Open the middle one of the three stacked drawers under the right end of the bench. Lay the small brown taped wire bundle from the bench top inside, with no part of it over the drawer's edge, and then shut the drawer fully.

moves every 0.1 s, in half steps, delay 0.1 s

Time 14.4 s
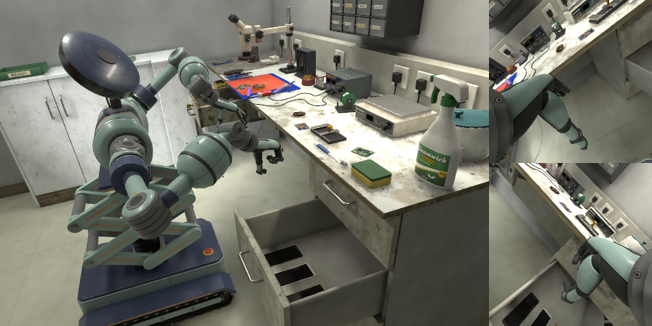C529 R510632489517598501577486563026t516519609i516575608m506543573r490540565e433616411 L473630566500600500405500470096t515512623i521394624m504394625r487393622e418570634

R525444592491480502500
R525446594492478500500r500500501
R524446595492478498500e598486597 Le504510501
R522446595492478498500e587476602
R523446593492478500500e577474606
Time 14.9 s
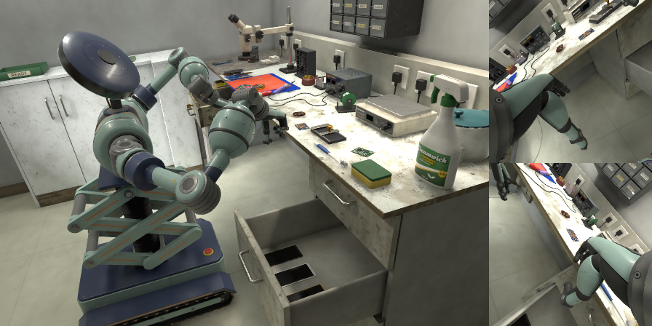C529 R517618513517599497563492577031t516516607i516579608m506543574r490540566e459614433 L473630566499600500405499470096t515512623i521394624m504394625r487393622e418570634

R526450596492478498500e567472607
R528456597492478498500e556470608
R530466597492478498500e547470612
R536472599493478496500
R542486598495478495500
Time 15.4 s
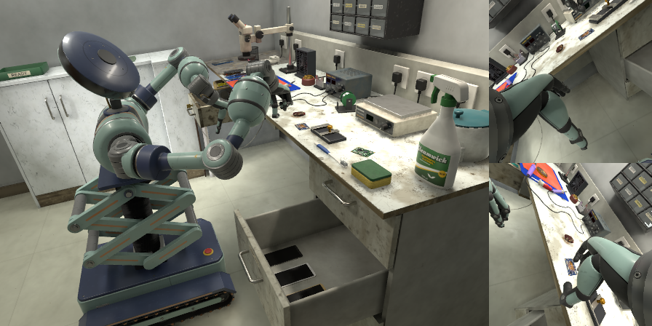C529 R525608539518598493546498589031t516516607i516579608m506543574r490540566e472605460 L473630566499600500405499470096t515512623i521394624m504394625r487393622e418570634

R546496597497478495500
R549508594497480495500
R550516590497480495500
R550520586498482493500
R545522578498484493500
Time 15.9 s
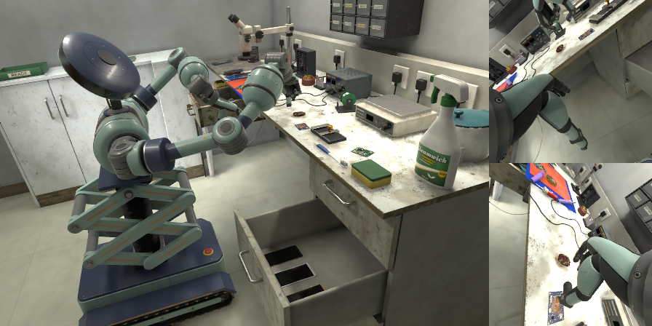C529 R539610563523597494528500596031t516516607i516579608m506543574r490540566e476600488 L473629566499600500405499470096t515512623i521394624m504394625r487393622e418570634

R538518566499486496500
R526514548499488496500
R513508528
R503504511501498498500
hold
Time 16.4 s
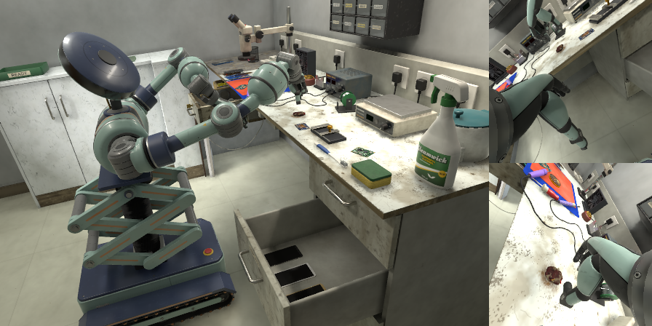C529 R546613575525597494520501598031t516516607i516579608m506543574r490540566e472596506 L473629566499600500405499470096t515512623i521394624m504394625r487393622e418570634

hold
hold
R493518496
R494536498
R498550499
